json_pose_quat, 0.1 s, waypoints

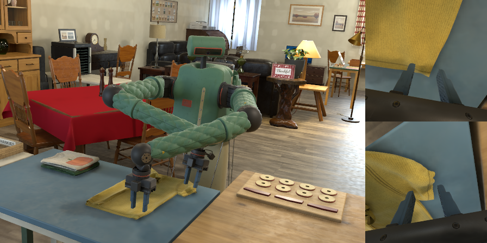R 699 253 48, 26 -7 -96, 24 97 0, 43. L 1005 178 44, 5 0 -100, 1 100 0, 42. Base. Camera 2171 892 746, -87 -41 -25, -44 90 6
{"right": {"position": [0.699, 0.253, 0.048], "rotation": [0.132, 0.122, 0.984, -0.017], "gripper": 0.043}, "left": {"position": [1.005, 0.178, 0.044], "rotation": [0.026, 0.003, 1.000, -0.001], "gripper": 0.042}, "base": [0.000, 0.000, 0.000]}

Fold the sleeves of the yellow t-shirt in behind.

{"right": {"position": [0.701, 0.254, 0.020], "rotation": [0.127, 0.131, 0.983, -0.019]}, "left": {"position": [1.005, 0.178, 0.016], "rotation": [0.027, 0.003, 1.000, 0.000]}, "base": [0.000, 0.000, 0.001]}
